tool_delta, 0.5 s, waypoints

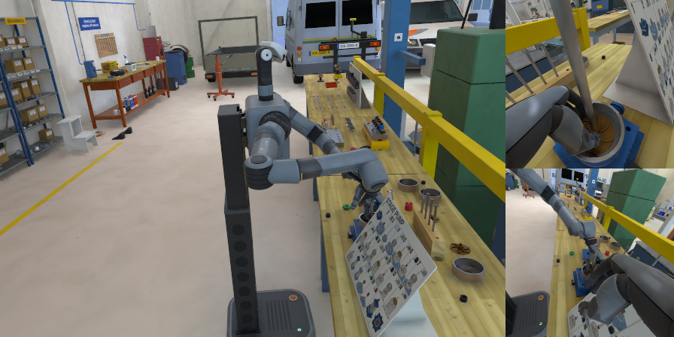R 328 651 1187, -33 91 26, 62 0 79, 24, tips 17 27 124, 25 67 124, 6 67 125, -13 40 66. L 455 842 1394, -33 90 -29, -79 -9 61, 11, tips 17 -27 124, 25 -64 125, 6 -45 64, -14 -43 55. Base. Camera 933, -3 38 92, 100 7 0

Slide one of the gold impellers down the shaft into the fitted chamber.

R499500500500500500501t500500500i500501500m500501500r500500500 L502502497499501500505t500503500i500497500m500500500r500500501 B500500500
